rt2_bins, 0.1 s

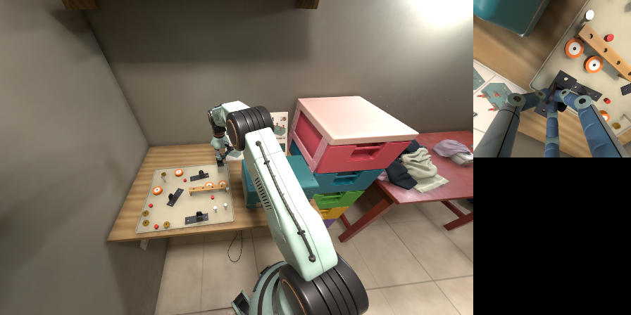R 603 -160 143, -2 1 -100, 40 92 0, 1, tips 0 -11 146, 5 4 146, -6 4 146. Base. Camera 38 160 757, 58 -44 -69, -60 -80 0

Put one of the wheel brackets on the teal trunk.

0 118 120 141 128 130 90 249 128 128 128 128 128 128 128 128 128 128 128 128
